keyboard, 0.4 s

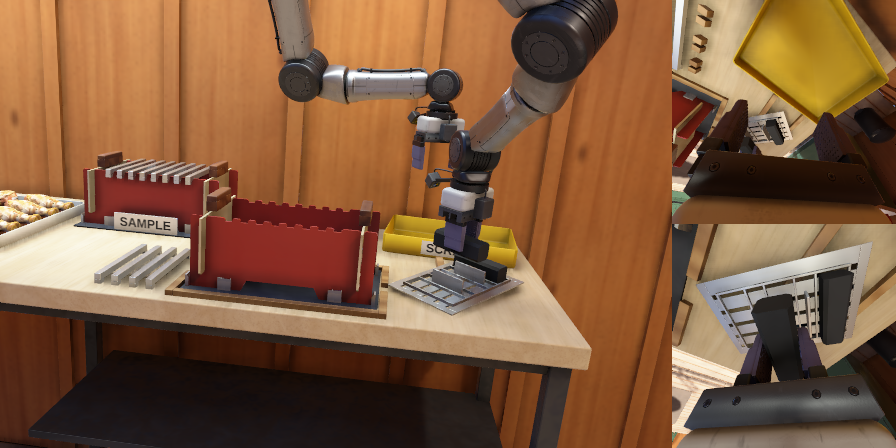R 259 280 1036, 0 100 7, 75 -5 66, 33. L 241 170 1286, 0 100 1, 95 0 30, 81. Base. Camera 1219, 2 25 97, 100 -7 0

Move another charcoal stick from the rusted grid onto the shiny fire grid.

R> d4 f19 x6
